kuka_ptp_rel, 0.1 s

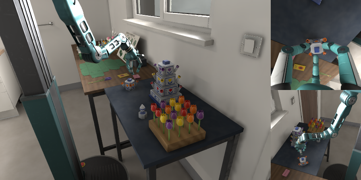R joints -47 13 89 -28 -72 -137, 411 273 146, 1 -2 -100, -100 -8 -1, 42, tips 0 -29 152, 26 15 152, -25 14 152. Torso joints 845. Base. Camera 186 -881 608, 17 87 -46, 97 -23 -7

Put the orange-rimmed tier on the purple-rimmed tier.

PTP_REL {A1 -1.40, A2 -0.13, A3 -1.64, A4 -0.02, A5 1.70, A6 0.83}
GRIP(41.7)
